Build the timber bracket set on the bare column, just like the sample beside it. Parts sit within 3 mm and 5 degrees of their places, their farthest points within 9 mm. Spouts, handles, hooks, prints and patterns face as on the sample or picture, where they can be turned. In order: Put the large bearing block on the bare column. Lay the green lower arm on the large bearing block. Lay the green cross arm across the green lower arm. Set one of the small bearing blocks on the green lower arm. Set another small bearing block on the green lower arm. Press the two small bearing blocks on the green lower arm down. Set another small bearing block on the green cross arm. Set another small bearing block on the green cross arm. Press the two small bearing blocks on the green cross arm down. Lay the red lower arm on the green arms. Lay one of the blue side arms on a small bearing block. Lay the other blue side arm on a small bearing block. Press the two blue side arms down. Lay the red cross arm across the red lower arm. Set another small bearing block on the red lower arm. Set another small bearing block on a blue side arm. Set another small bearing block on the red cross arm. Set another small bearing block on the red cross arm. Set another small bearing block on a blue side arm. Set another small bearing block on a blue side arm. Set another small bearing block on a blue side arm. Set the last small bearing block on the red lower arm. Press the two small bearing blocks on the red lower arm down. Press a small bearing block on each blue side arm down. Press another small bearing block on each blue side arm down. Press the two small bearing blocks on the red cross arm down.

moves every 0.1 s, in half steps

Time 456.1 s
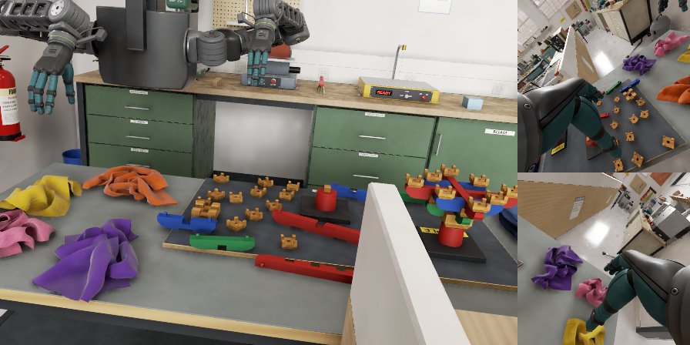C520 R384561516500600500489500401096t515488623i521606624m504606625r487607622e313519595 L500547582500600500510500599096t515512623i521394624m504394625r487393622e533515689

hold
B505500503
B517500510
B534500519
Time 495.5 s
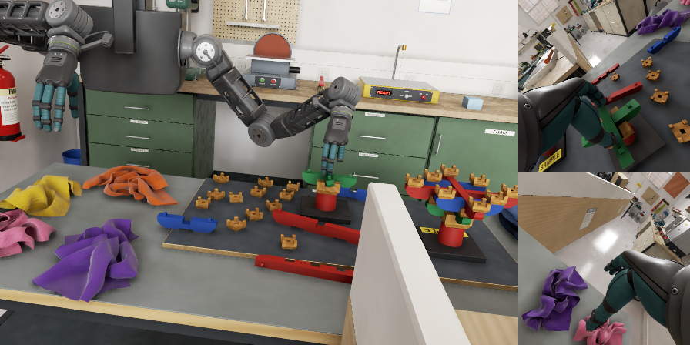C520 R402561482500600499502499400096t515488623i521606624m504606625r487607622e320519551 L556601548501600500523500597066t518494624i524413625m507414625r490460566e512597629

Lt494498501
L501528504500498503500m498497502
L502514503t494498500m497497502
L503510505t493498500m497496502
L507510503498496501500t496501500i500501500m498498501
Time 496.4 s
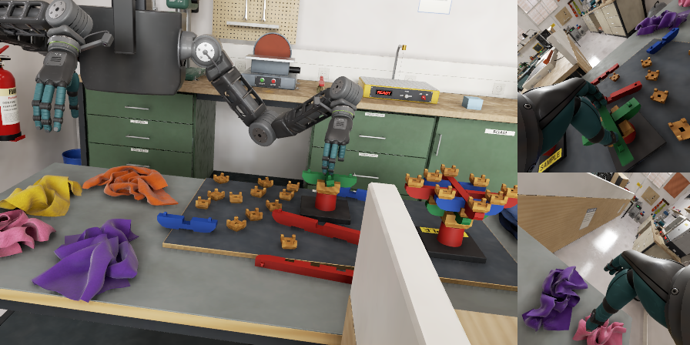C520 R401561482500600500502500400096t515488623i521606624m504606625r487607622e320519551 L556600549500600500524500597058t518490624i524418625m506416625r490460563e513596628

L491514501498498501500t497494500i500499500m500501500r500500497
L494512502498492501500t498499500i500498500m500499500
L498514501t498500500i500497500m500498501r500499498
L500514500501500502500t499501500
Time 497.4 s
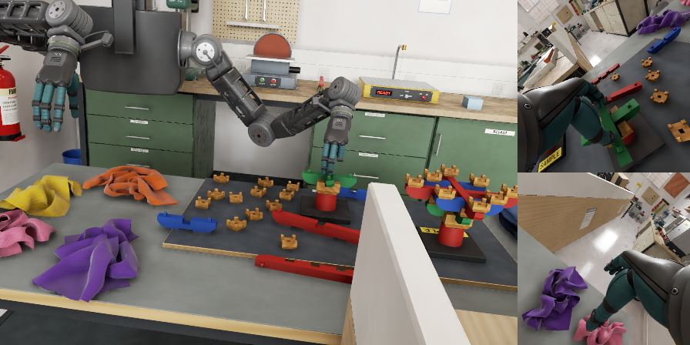C520 R401561482500600500502500400096t515488623i521606624m504606625r487607622e320519551 L556601549500600500522500597059t516490624i524414625m507417624r490459563e512597629

L501512502498500501500
L503508500
L506506501
L507506500r500501501
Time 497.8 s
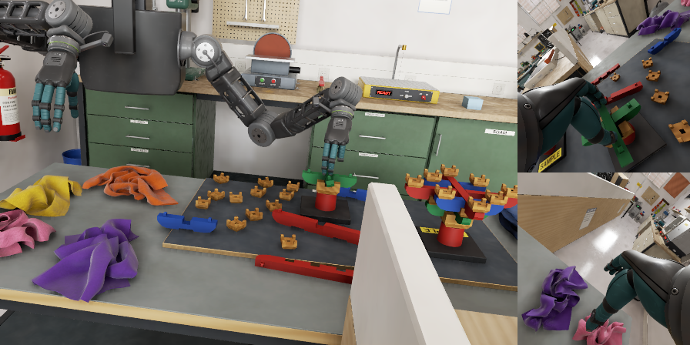C520 R401561482500600500502500400096t515488623i521606624m504606625r487607622e320519551 L556600549500600499523501597060t517490624i524414625m507416625r490459564e512596629

L507508500
L507508500
L506510501
L504512502
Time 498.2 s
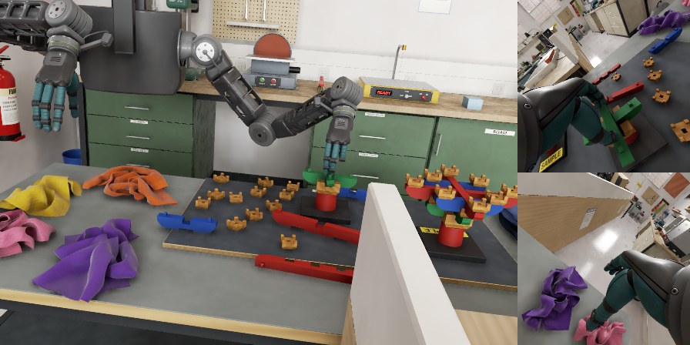C520 R401561482500600500502500400096t515488623i521606624m504606625r487607622e320519551 L557600548500600499522501597061t519491624i524414625m507415625r490460565e513596628

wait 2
L500500500
L502490499500498500500
L500486497499490498500
L499488498499480498500t499502500i500499500m500499500r500500501
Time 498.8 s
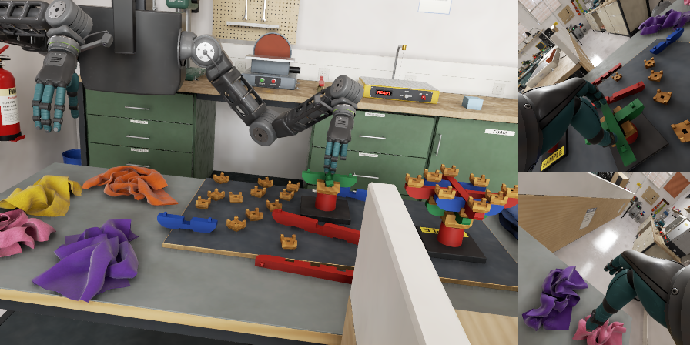C520 R401561482500600500502500400096t515488623i521606624m504606625r487607622e320519551 L557599548500600499520501598063t516492624i524414625m506414625r490460565e513596628

L498492501499470498500
L500494503499464498500
L500492503498460497500
L500494503498460497500
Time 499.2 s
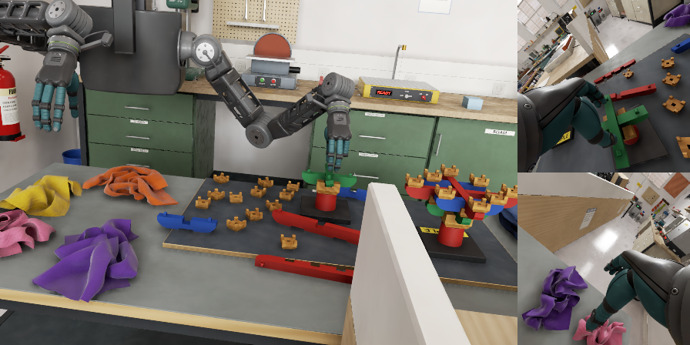C520 R401561482500600500502500400096t515488623i521606624m504606625r487607622e320519551 L557597548502600499497502600066t515494624i524413625m506413625r490460566e510599629

L499494506499460496500
L499496506500460497500
L499496506499462498500
L499498506498462497500
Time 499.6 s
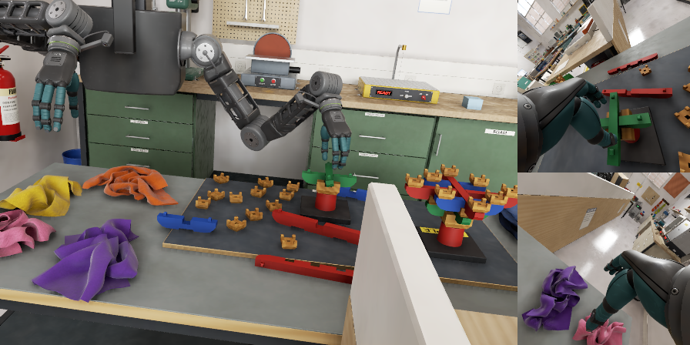C520 R401561482500600500502500400096t515488623i521606624m504606625r487607622e320519551 L557596549505600499469503595066t515494624i524413625m506413625r490460566e506602630

L499498508498462497500
L499498508498460497500
L500498507498460497500
L499498506498460497500
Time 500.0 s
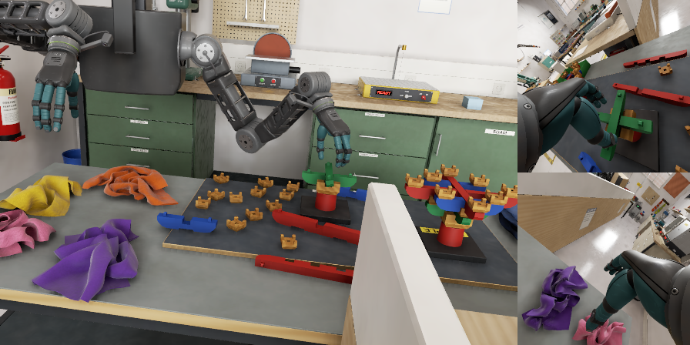C520 R401561482500600500502500400096t515488623i521606624m504606625r487607622e320519551 L557596551508600499445505583066t515494624i524413625m506413625r490460566e502604631

L499498506496462498500
L500500507496462498500
L499502508498462497500
L499500508498460497500
